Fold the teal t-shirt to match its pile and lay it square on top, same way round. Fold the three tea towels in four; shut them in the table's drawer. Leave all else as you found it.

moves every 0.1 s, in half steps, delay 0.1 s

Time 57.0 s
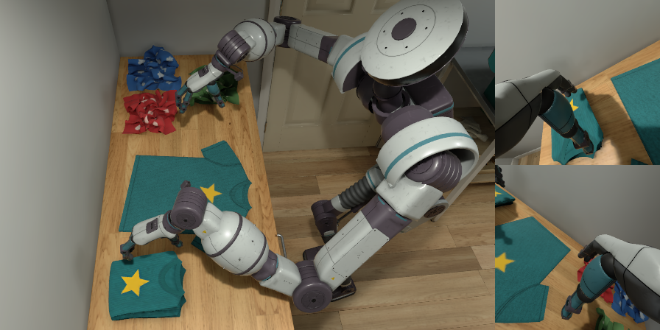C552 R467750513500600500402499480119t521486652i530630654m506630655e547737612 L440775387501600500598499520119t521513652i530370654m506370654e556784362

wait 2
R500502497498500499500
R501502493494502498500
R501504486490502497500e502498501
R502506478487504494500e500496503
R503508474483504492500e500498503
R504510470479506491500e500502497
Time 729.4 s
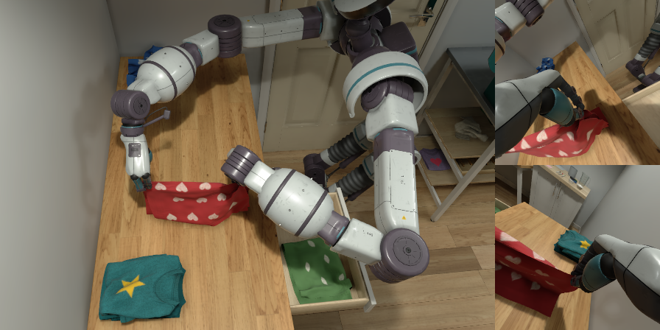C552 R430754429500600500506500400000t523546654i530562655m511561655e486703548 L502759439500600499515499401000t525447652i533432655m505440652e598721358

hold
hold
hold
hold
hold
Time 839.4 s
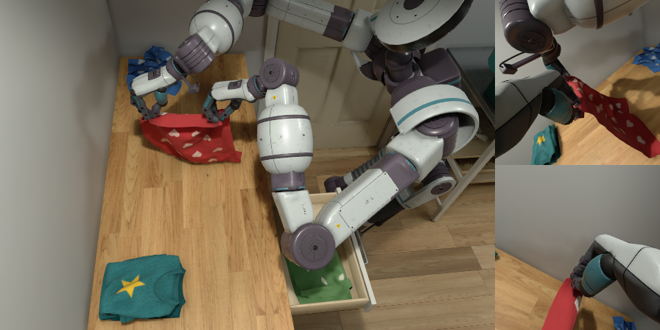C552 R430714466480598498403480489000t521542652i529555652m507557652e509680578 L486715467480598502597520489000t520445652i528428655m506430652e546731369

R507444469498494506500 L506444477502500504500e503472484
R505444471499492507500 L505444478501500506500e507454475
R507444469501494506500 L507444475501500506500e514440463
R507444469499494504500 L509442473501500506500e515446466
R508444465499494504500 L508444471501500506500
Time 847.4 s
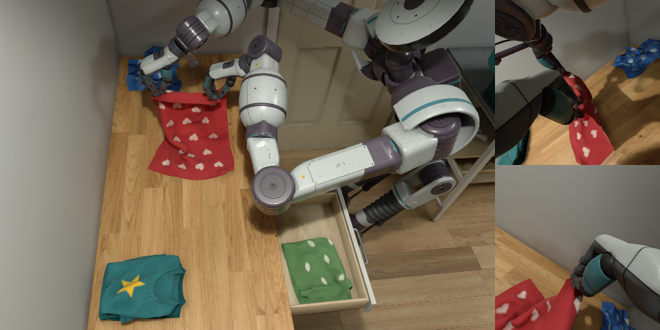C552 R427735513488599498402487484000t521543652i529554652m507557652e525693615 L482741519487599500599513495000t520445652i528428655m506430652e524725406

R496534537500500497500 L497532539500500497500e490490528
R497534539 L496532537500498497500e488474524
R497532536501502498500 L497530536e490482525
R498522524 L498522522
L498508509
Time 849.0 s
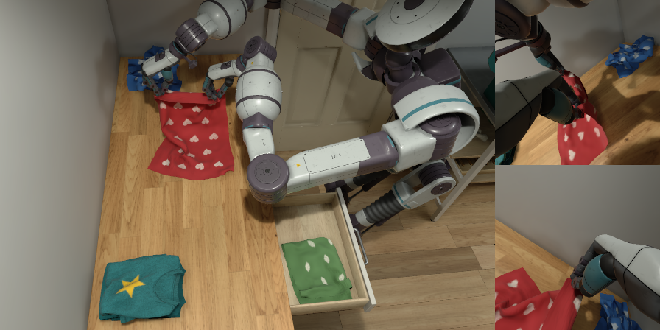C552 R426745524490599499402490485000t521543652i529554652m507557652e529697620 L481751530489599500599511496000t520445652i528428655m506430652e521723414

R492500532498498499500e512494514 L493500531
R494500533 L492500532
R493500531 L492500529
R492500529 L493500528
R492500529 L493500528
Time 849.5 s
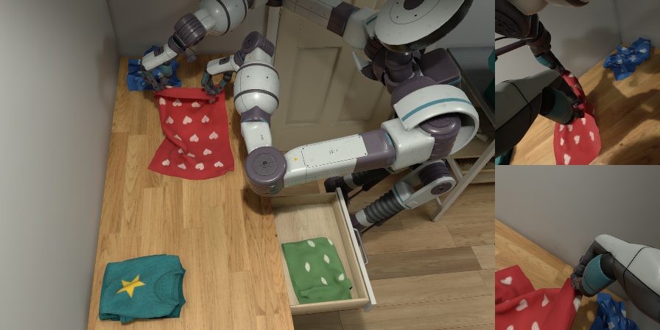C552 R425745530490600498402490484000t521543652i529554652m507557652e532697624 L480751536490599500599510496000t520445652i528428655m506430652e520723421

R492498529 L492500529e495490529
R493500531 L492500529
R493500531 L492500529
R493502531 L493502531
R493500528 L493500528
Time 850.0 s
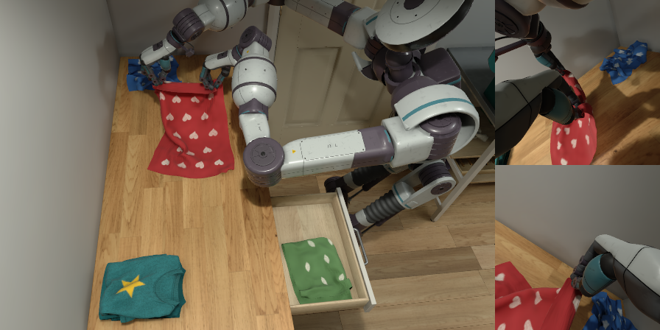C552 R423745538490600498402490484000t521543652i529554652m507557652e535697627 L478751544490599500599510496000t520445652i528428655m506430652e519722428

R495500519 L496498517
L498500506
hold
hold
hold
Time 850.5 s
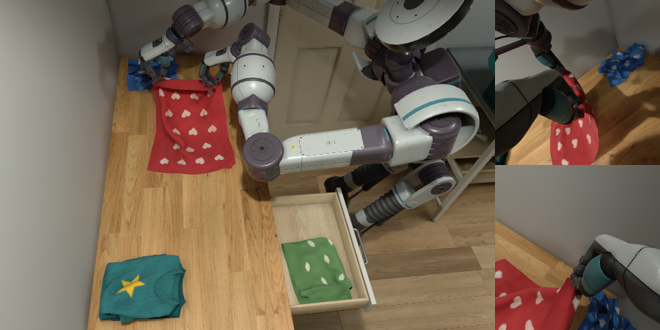C552 R422745542490600498402490484000t521543652i529554652m507557652e536697628 L477751548490599500599510496000t520445652i528428655m506430652e518722432

hold
hold
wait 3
R499500502 L499498502
R496500512 L496498512
R494500523 L493500525501502498500
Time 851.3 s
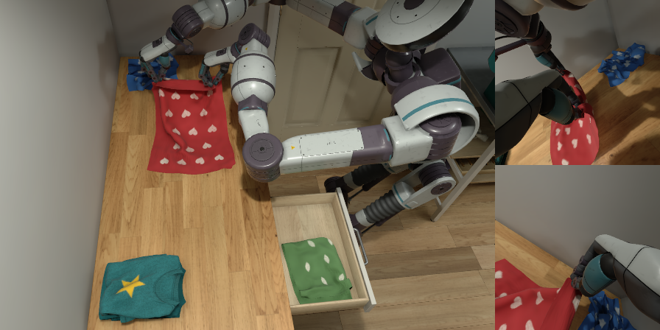C552 R421745542490599498402490484000t521543652i529554652m507557652e536697628 L477751548489599500599511496000t520445652i528428655m506430652e518722432

R492500532e510494510 L491500534500504500500
R492500532 L491500534500504500500
R492500532 L492498532e497490526
R492500529 L492500529502502501500e498490524
R495498519500502503500 L493500518502502501500
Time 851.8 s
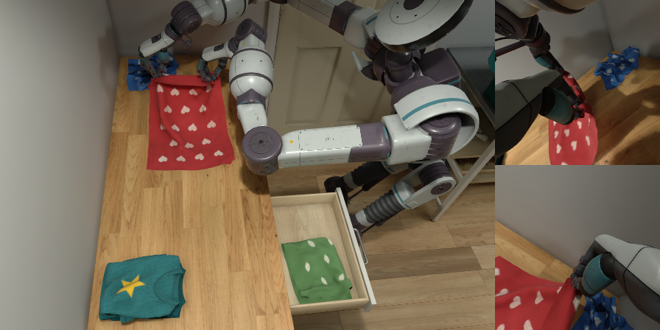C552 R420745548490600498402490484000t521543652i529554652m507557652e538697631 L475751554490600500599510494000t520445652i528428655m506430652e518721439

R498500506 L498500506
hold
hold
L500500500
hold
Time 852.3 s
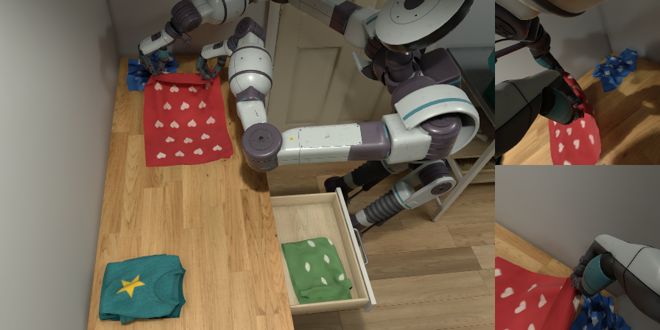C552 R419745551489599498402489485000t521543652i529554652m507557652e539697631 L474751557490599501599510493000t520445652i528428655m506430652e518720440

hold
hold
R500498500
hold
R500504497500500497500 L500504500
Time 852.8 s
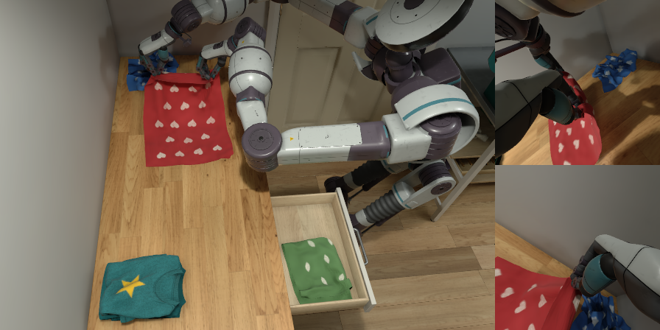C552 R419745551489599498402489485000t521543652i529554652m507557652e539697631 L474751557490599501599510493000t520445652i528428655m506430652e518721440

R501514493500498497500 L499514502498500499500e499492502
R502524488 L499524502498498496500e497486500
R500526487501496498500 L497528503e497484500
R502526481501498496500 L500526497500498497500e498492496
R504518473500498497500 L501518483e500498484
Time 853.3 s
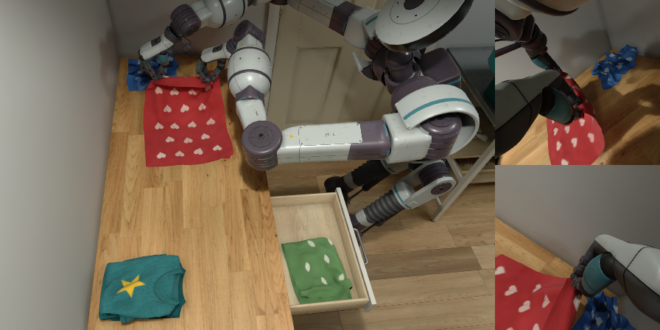C552 R419749549491600498402491483000t521543652i529554652m507557652e538698630 L474755558491600500599509494000t520445652i528428655m506430652e517719440

R508516465 L504514470501496498500e501506473
R507512459501498498500 L506512467
R508512458 L506514467500498497500
R507514459501498498500 L505514468500498497500
R507514462 L505512468500496497500
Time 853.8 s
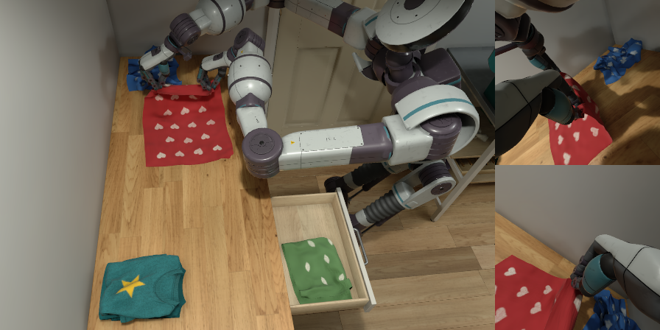C552 R421753540493600499402493482000t521543652i529554652m507557652e534700626 L475759550493600500600507496000t520445652i528428655m506430652e518720434

R507514462500498497500 L507512469
R507514462e485500483 L508512468498498499500
R507514459500498497500e484498479 L506514467498498499500
R507514459 L505514468500498497500
R507512459 L505512468500496497500
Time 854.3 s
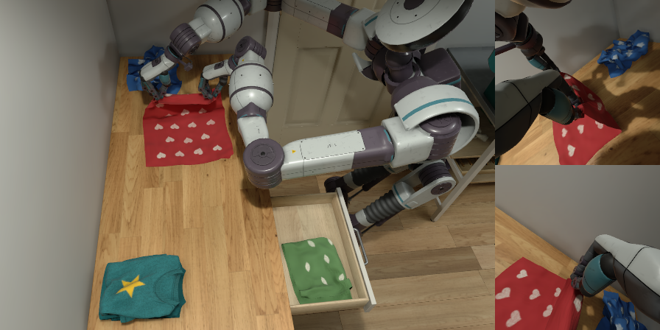C552 R423757530495600499402495480000t521543652i529554652m507557652e530701622 L477762542494600500600506498000t520445652i528428655m506430652e519723427

R509520463501498498500 L507518469
R506522467 L504520473500496497500
R505528471 L504526473e504510475
R505534471500500497500e485510480 L506528474500496497500
R505534471e487508482 L506526474
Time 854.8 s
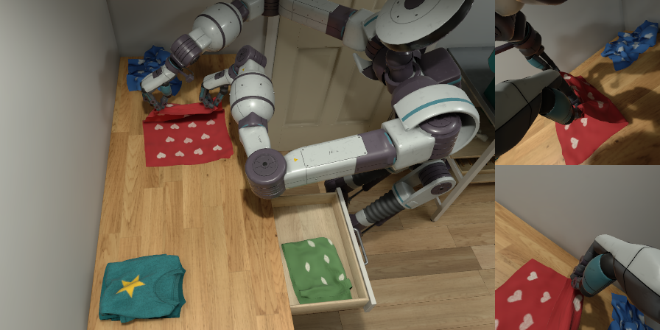C552 R424761522496600499402496479000t521543652i529554652m507557652e527703617 L478767536496600500600504501000t520445652i528428655m506430652e521725420

R503528471 L503524474500496497500
R505532471500500497500 L506528474500496497500
R505532471 L504528475500496497500
R505532471 L504528475500496497500
R504532473501500498500 L504528475500496497500
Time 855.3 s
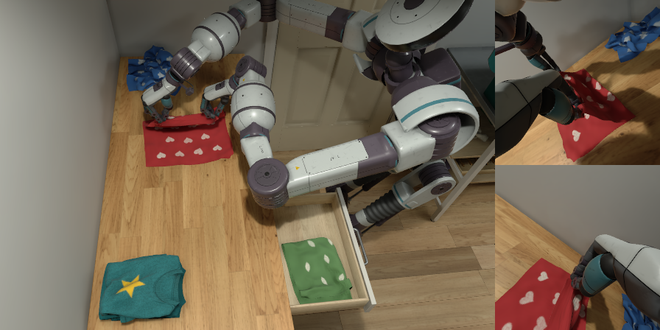C552 R426771514498600499402498479000t521543652i529554652m507557652e524706612 L479774528498600500600502505000t520445652i528428655m506430652e523729415

R504532473 L504528475500496500500
R506532474e488510480 L504528475500496500500
R507534475e491510482 L503530477500496497500e508510481
R504534475501500498500 L503530480500496497500e508508483
R504534475 L503528480
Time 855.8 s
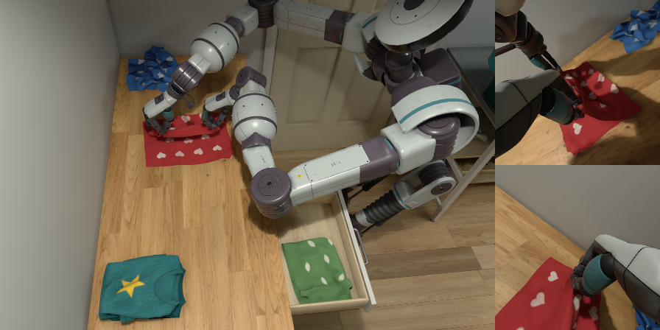C552 R427779507499600500402499479000t521543652i529554652m507557652e521710607 L480782522500600500600500508000t520445652i528428655m506430652e525733410

R506538477500500497500 L505530478501496498500
R505530481 L504524483
R500514490 L502512491
hold
hold
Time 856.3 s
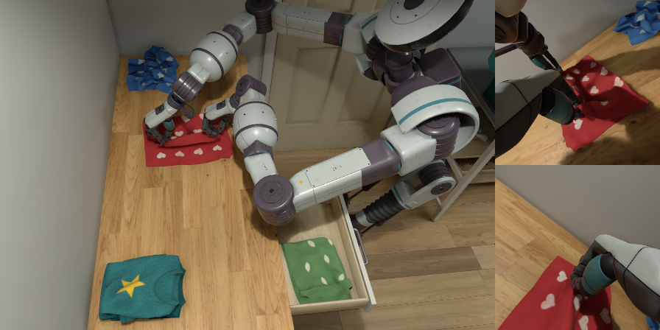C552 R428786502501600500402501479000t521543652i529554652m507557652e519713603 L481787518500600500599500510000t520445652i528428655m506430652e528736406

hold
hold
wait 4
R502506491 L502506491
R504512483 L503512484500498500500
R504516475 L505516478
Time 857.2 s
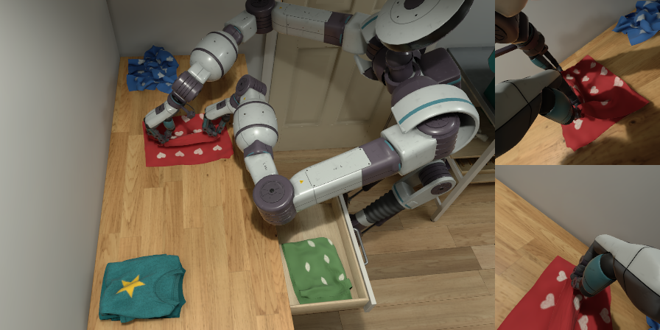C552 R428786502500600500402500479000t521543652i529554652m507557652e519713603 L481787518500600500600500510000t520445652i528428655m506430652e528737405

R503514477 L503514480500498500500
R503512477502502501500 L503512480
R503512480 L503512480500498500500e505500484
R505514481e493504487 L502516481e506500487
R504518483e494504488 L503518484500498500500
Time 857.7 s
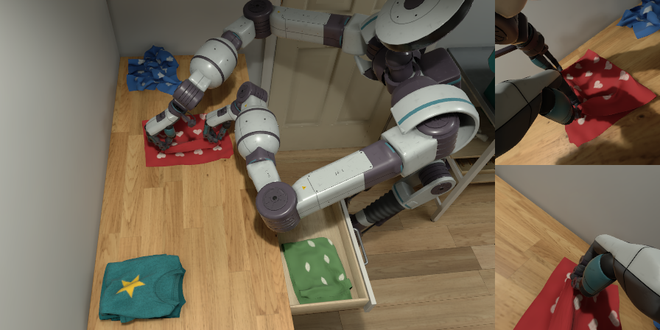C552 R429789497500600501402500480000t521543652i529554652m507557652e517716599 L482791513500600500599500512000t520445652i528428655m506430652e530738401

R503518484e496506489 L503518487500496500500
R503520487e498510490 L503518487
R501512493 L502512491
L501506496
hold
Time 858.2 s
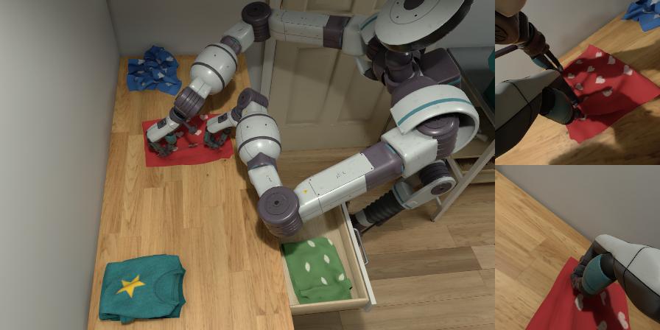C552 R430794493500600501402500480000t521543652i529554652m507557652e516718596 L483795509500600500599500514000t520445652i528428655m506430652e532740398

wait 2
Rt504531488
Rt504526491i499491495m499497498 Lt505476489i501520492m500503498
Rt502506498i500511502m499515502 Lt502501498i501502498m500491501
Rt501483501i501533503m499532503 Lt501527502i501483500m500483502
Rt501474502i501533503m500529502 Lt501529502i500479500m500482502
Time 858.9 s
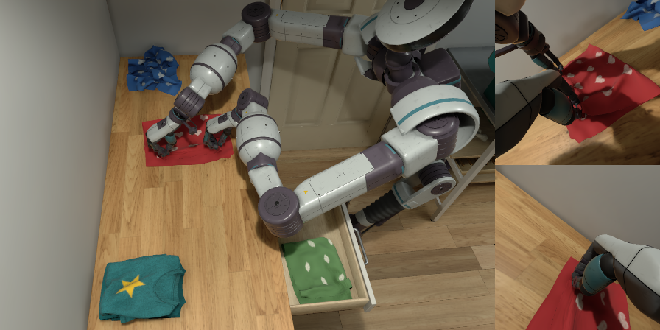C552 R430794493500600501402500480000t520546651i528561653m506565653e516718596 L483795509500600500599500514000t521447651i530427654m506426653e532740398

Rt500476502i501522501m500517500 Lt500532501i500477500m500483501
Ri501513499m500512499 Lt500516500i500490500
Rt500497500 Lt500507499
Lt500501500
hold
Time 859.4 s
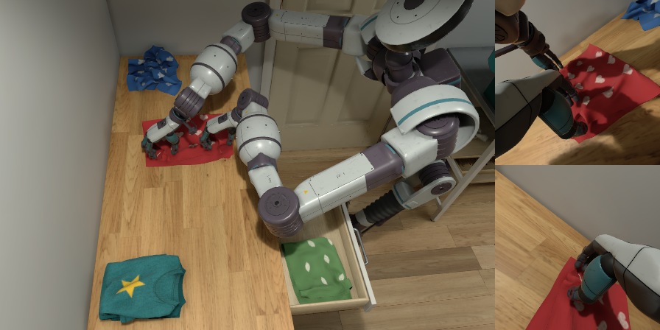C552 R430794493500600501402500480053t521521654i530594655m506595654e516718596 L483795509500600500599500514054t522479653i530404655m506405654e532740398

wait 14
R500482500t500499499i500501500 L500482500t500502500i500498500m500498500
R500464500t500498499i500502500m500502500 L500462500
R500450500497498500500t500498500 L500450500
R501454506 L498454499e492476501
R500466528500496500500 L491468492500502500500e494476495
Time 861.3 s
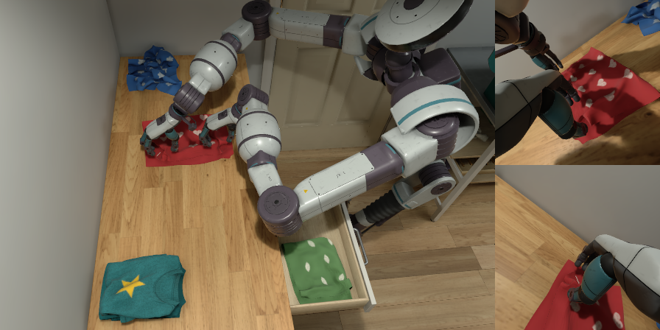C552 R430788493500600500402500480057t521519653i530597655m506597654e516715597 L483789509500600500599500514058t521481653i530403655m506403654e531738398

R500482551500494500500e517480539 L482480488500504500500
R499492566501494498500 L477490484498506499500
R499488566498492499500 L476488486500506500500
R501490565498492499500 L477488484500506500500
R502490568500492500500 L477488481500506500500
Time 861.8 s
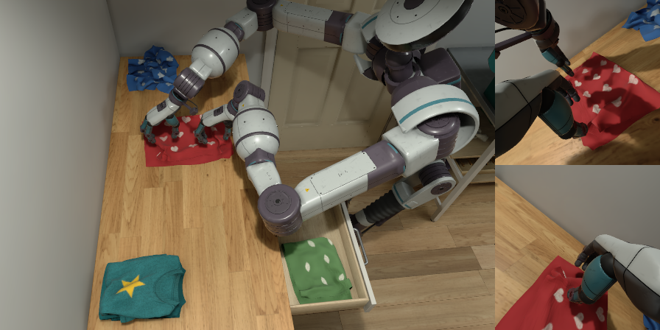C552 R430782505500600500403500475058t521519653i530597655m506598654e521711607 L479784506500600500600500510058t521481653i530403655m506403654e531733395

R500490567500494500500e529486547 L475488483500506500500
R501490565500494500500 L477492484500506500500
R512494561500492500500 L473496483500506500500
R526500557498490499500 L469500478500506500500
R533504555500490497500 L468502476502508501500e506490479
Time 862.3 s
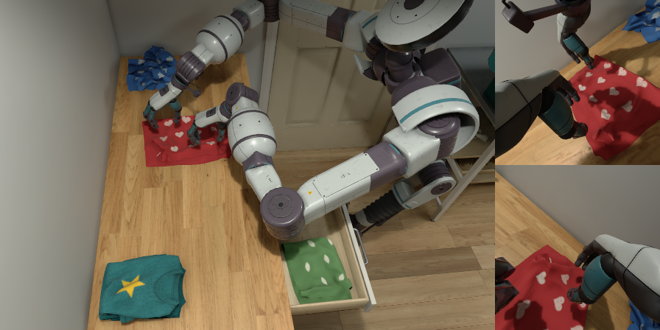C552 R430780520500600500405500469058t521519653i530597655m506598654e529709619 L473781503500600499600500505058t521481653i530403655m506403654e532731391

R534504553501490498500 L469502478502508501500
R534502553500490500500e542492547 L466502478500508500500
R536502554500490500500e545490546 L465502477500506500500
R535502556498490499500e545492544 L466502478502506501500
R534506550500492497500e541498538 L471504479502506501500
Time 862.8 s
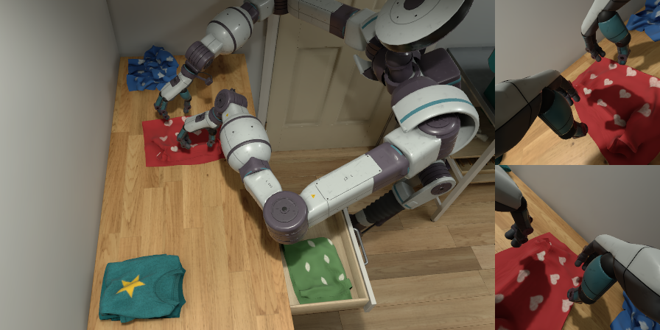C552 R438781534500600500408499461058t521519653i530597655m506598654e539708632 L465782497501600499600499498058t521481653i530403655m506403654e533728387

R521504532e525500523 L483502486
R508500512500498500500e511496512 L492500494500502500500
hold
hold
hold
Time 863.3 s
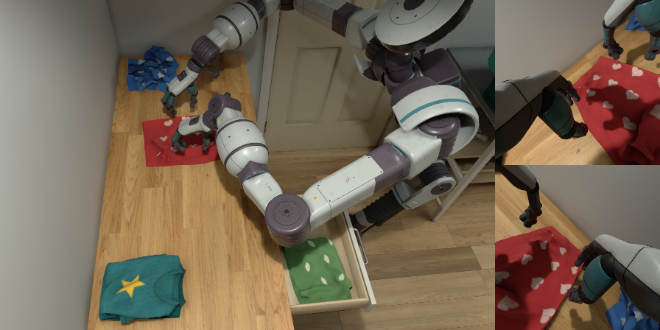C552 R444781543500600500410500456058t521519653i530597655m506598654e545708637 L460783493500600500600500495058t521481653i530403655m506403654e534729385

hold
hold
L500500500
R498510499 L495510503
R500528500 L485528509500502503500
R500546500 L478546511
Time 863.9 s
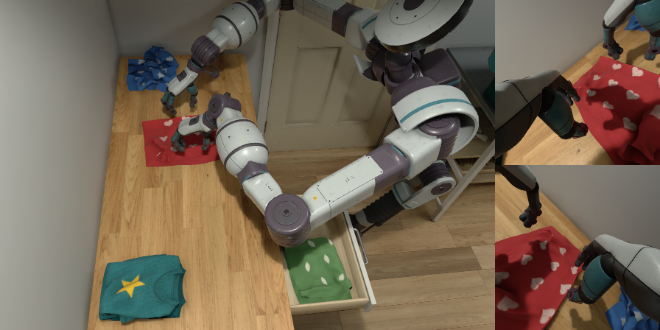C552 R444782542500600500410500456058t521519653i530597655m506598654e545708637 L459783493500600500600500495058t521481653i530403655m506403654e534729385

R500552500 L474550513500504503500e499520517
R501550498 L478552511e500518516
R503552500 L491554505500502503500e504524511
R503544500 L500546500e506526505
R500524500 L501524498e504514501
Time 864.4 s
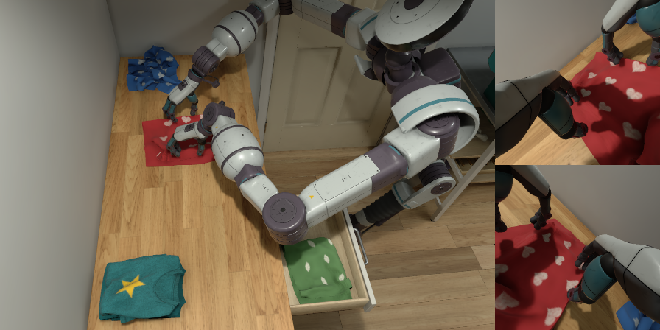C552 R444794542500600500410500456058t521519653i530597655m506598654e544712636 L455795496499600500600501493058t521481653i530403655m506403654e534734389

hold
hold
hold
hold
hold
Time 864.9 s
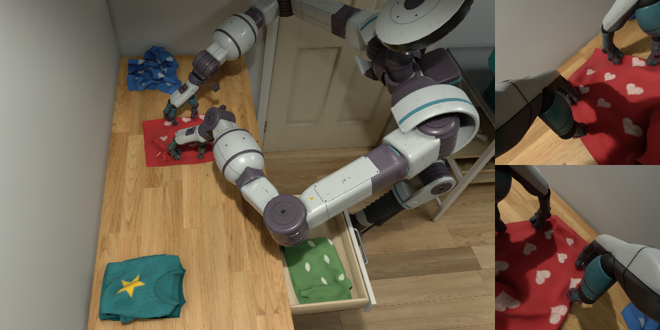C552 R444797542500600500410500456058t521519653i530597655m506598654e544713635 L455798496498600500600502493058t521481653i530403655m506403654e534736389

R500502500 L500504500
R502506501 L500506500
R502508501 L500508500
R499508502 L499508502
R499508502m500500501 L500508500
R500508500 L500508500
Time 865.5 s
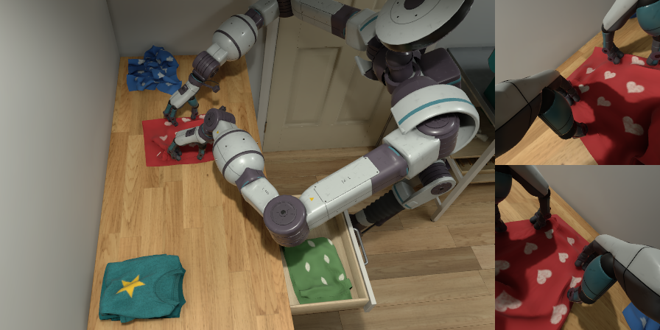C552 R444798542500600500410500456058t521519653i530597655m506598654e544714635 L455800496498600500600502493058t521481653i530403655m506403654e535737389

R500510500 L500508500
R500510500
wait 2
R500510500m501500500
Ri500501500
hold
Rt501500500
Rt501502500i500499500m500498500 Lt500498500i500502500m500501500
Rt500505500i500495500m500495500 Lt500495500i500505500m500505500
L500510500i500505500
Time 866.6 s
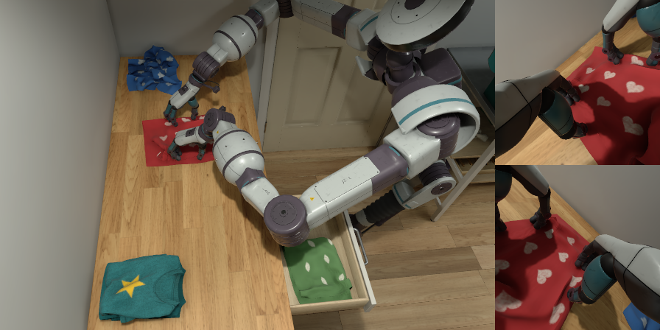C552 R444799542500600500410499456058t521519653i530597654m506597655e544714635 L455800496498600500600502493058t521481653i530403655m506403654e535737390

Rt500505500m499495500 Lt500495500i500505500m500505500
Rt500505500i500496500m499495500 L498508499t501495500i500505500m500505500
Ri500496500m500495500 Li500506500m500505500
Rt501505500i500496500m500495500 Lt501495500i500506500m500505500
Rt501505500i500496500m500495500 Lt500495500i500506500m500505500
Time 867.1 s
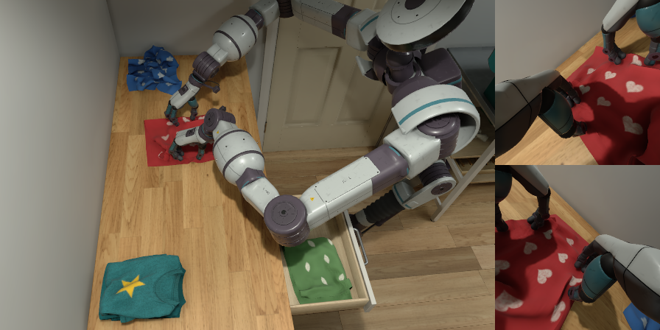C552 R444799542500600500410500456048t521523654i530592654m506589655e544714635 L455800496498600500600502492046t521477653i530411655m506411654e535737390

Rt501506500i500496500m500495500 L498510499i500506500m500505500
Rt500506500i500495500m500494500 Lt500495500i500506500m500505500
Rt500506500i500495500m500494500 Lt500494500i500506500m500505500
Rt500506500i500495500m500494500 L498510499i500507500m500505500
Rt500507500i500495500m500494500 Lt501494499i500507499m500505500
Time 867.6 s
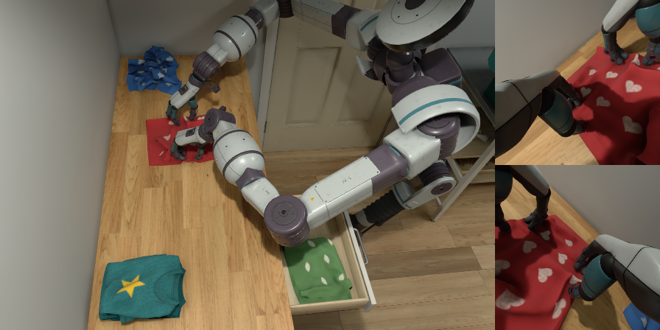C552 R444798542500600500410500456036t521527654i530587655m506582655e544714635 L455800496498600500600502492035t521473654i530419655m506418654e535737390

R499510502t500507500i500495500m500494500 Lt501493499i500507499m500505500
Rt500508499i500495500m500494499 L498508499t501494500i500507499m500505500
Rt500502499i500495500m500493499 Lm500505500
Ri500494500m500498499 L498510499t500496500i500506500m500505500
Ri500494500 Lt500495500i500505500m500505500
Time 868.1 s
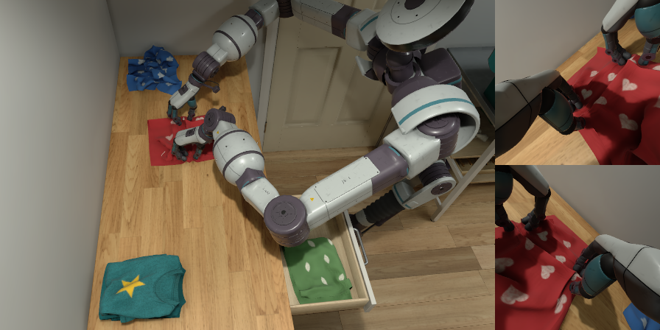C552 R444798542500600500410500456023t521534653i530580655m506575655e544714635 L455800496498600500600502492020t522466653i530427655m506426654e535737389

Ri500494500 Lt500494500i500506500m500505500
Ri500493499 L501510498t499495500i500507499m500505500
Ri499493499 Lt500494500i500502499m500505500
Ri499493499 Lt500494500m500505500
Ri500494500 Lt500498499m500506499
